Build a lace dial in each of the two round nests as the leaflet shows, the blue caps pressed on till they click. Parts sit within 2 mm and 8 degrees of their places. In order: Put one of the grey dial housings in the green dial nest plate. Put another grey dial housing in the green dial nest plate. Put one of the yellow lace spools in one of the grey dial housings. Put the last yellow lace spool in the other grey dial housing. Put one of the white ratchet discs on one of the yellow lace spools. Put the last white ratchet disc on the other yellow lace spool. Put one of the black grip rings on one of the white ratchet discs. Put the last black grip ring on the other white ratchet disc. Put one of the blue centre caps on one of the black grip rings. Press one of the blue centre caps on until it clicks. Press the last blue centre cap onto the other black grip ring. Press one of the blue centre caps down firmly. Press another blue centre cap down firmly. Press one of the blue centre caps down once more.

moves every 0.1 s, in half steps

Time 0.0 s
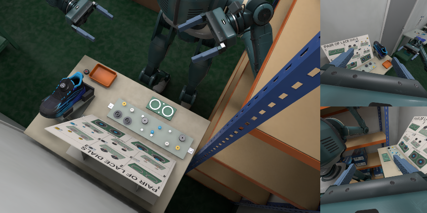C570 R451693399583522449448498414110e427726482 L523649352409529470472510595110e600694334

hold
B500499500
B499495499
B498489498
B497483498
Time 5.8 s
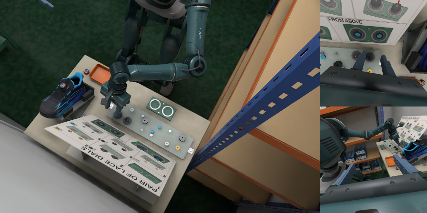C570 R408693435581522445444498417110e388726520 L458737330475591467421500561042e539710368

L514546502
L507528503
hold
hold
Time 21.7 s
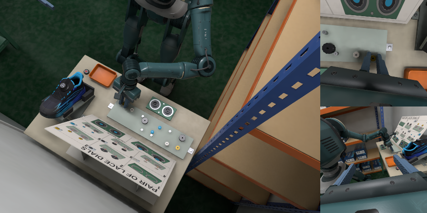C570 R408693435581522445444498417110e388726520 L466749342476592470421500562017e550717373

hold
L500500500500500500495
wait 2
L500492500
L500482500
L507462500
L522450499500498500500
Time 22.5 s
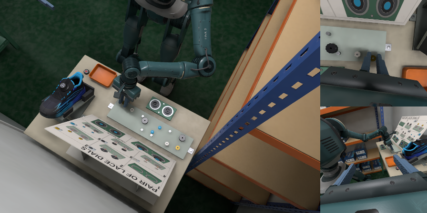C570 R408693435581522445444498417110e388726520 L467745342476592470421500562017e550716372

L559460500500490500500e543490501
L595482499502482499500
L614496497502480499500
L611500497502482499500
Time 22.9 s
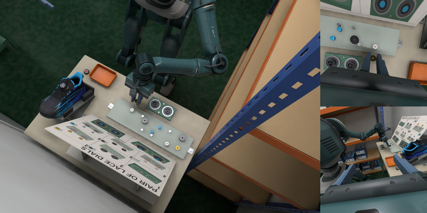C570 R408693435581522445444498417110e388726520 L484740341480592467415500553017e564713374

L592504498500484500500
L570508499500486500500
L544514500
L524518500
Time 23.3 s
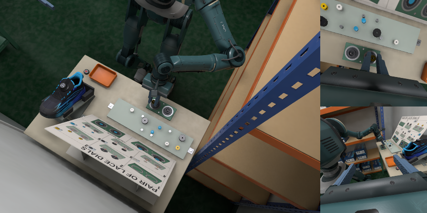C570 R408693435581522445444498417110e388726520 L499741341483592465411500545017e578710379

L510514500
hold
hold
hold
L499502498
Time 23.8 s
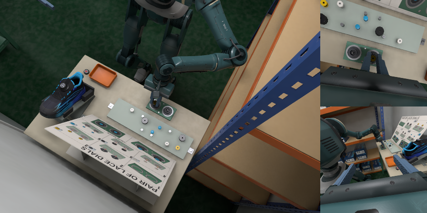C570 R408693435581522445444498417110e388726520 L501743341483592466411500545017e580710380

L499504498
L498508501
L500508503
L500508500
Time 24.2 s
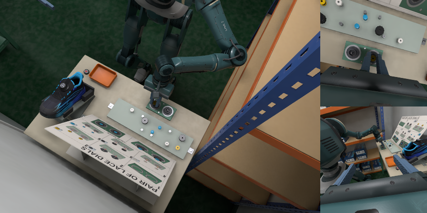C570 R408693435581522445444498417110e388726520 L500744341483592466411500545017e580710380

L500510500
L500512500
L500512500
hold
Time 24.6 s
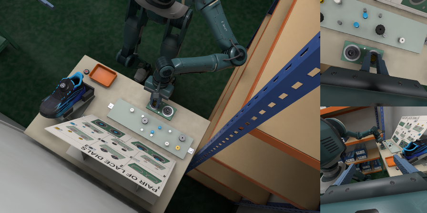C570 R408693435581522445444498417110e388726520 L501747341483592466411500545017e580711381

hold
hold
L500500500500498500510
hold
hold
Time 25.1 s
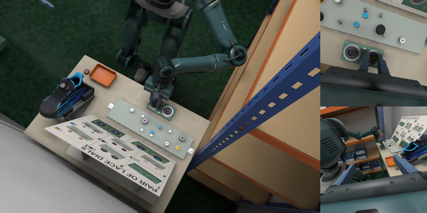C570 R408693435581522445444498417110e388726520 L500747341483592465410500544026e580711381

hold
L500494500
L500484500
L505474489500498500500
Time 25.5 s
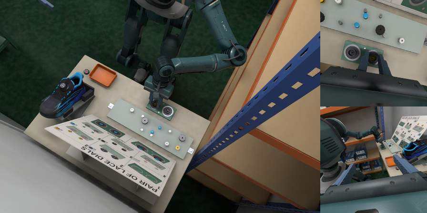C570 R408693435581522445444498417110e388726520 L501745341483592465410500544027e580710380

L513468473500496500500
L529474447500490500503
L543486420498482501500
L551496402498478501500
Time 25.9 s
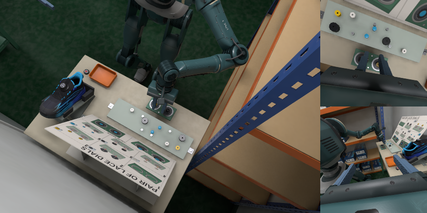C570 R408693435581522445444498417110e388726520 L506740330486592464407500537030e580707379

L553500398496478501500
L553500398496480501500
L554500397497480500500
L551500402497478500500
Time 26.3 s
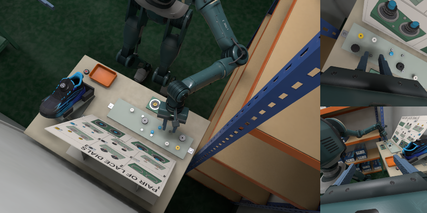C570 R408693435581522445444498417110e388726520 L517740309491592461403500523030e578706377

L545500411496478501500
L534506431496482501500
L523516454
L511520477
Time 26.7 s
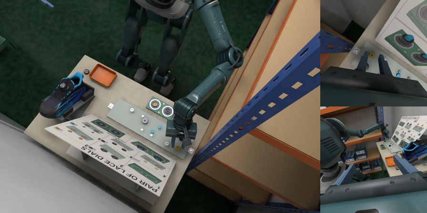C570 R408693435581522445444498417110e388726520 L525741294495591458401499511030e574705374

L504510492
hold
L500500500
hold
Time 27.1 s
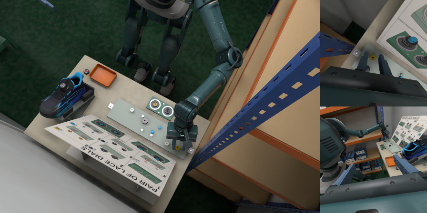C570 R408693435581522445444498417110e388726520 L525743293495591458401500511030e573706374

L500510500
L498524501
L496532501
L497528502
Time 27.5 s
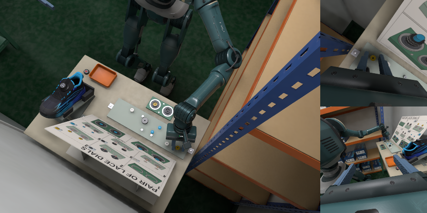C570 R408693435581522445444498417110e388726520 L525748293495591458401500511030e573707374

L498518501
hold
hold
L500500500500500500484
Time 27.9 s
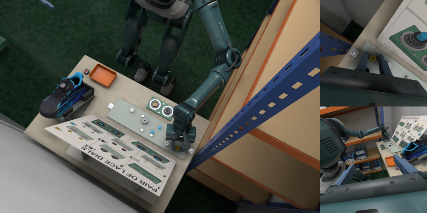C570 R408693435581522445444498417110e388726520 L525749293495591458401500511029e573708375

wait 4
L500500500500500500495
hold
hold
L500494500
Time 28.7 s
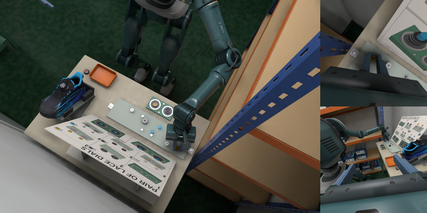C570 R408693435581522445444498417110e388726520 L525749293495591458401500511017e573708375

L498482501
L497462507
L496450515
L489460547500504500500
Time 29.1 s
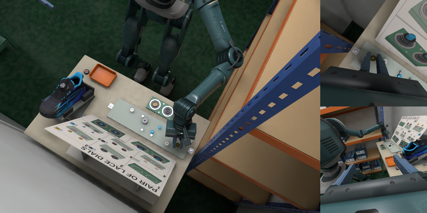C570 R408693435581522445444498417110e388726520 L524741295495590457401500511017e574706374

L479480581502506499500
L474496602502508499500
L474500605501508502500
L473502603501508502500
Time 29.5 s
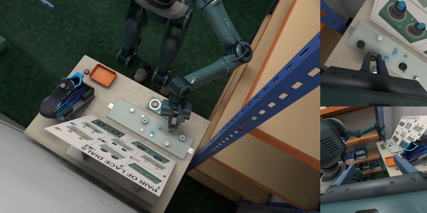C570 R408693435581522445444498417110e388726520 L519739316493590458401500517017e583705379

L474502597503508500500
L478504580503506500500
L485506558502504499500
L491514536500504500500
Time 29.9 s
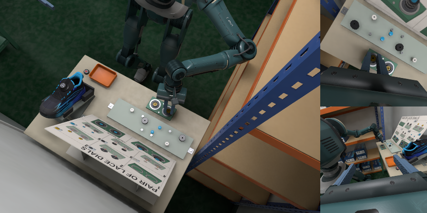C570 R408693435581522445444498417110e388726520 L515740332492591458402500521017e587704382

L494520519
L497514507501500502500
hold
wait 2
L500502500
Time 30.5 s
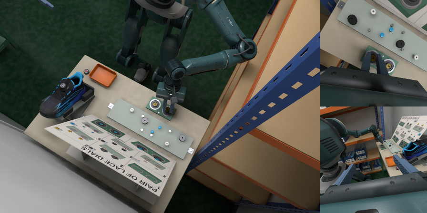C570 R408693435581522445444498417110e388726520 L515743333491591459402500521017e588705383

L500504500
L501508502
L500508500
L500508500
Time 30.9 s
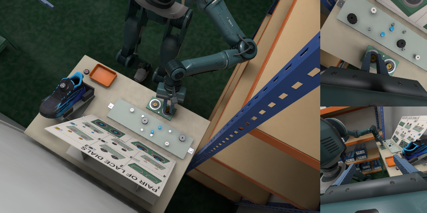C570 R408693435581522445444498417110e388726520 L515744333491591459402500521017e588705384

L500510500
L500510500
L500510500
hold
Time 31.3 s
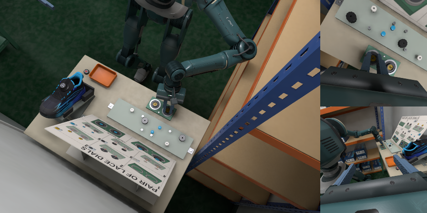C570 R408693435581522445444498417110e388726520 L515746333491591459402500521017e588706384

L500504500
hold
hold
L500500500500500500510
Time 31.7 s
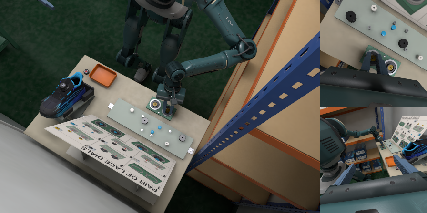C570 R408693435581522445444498417110e388726520 L515746333491591459402500521017e588706384

hold
hold
hold
L500498500
L500490500
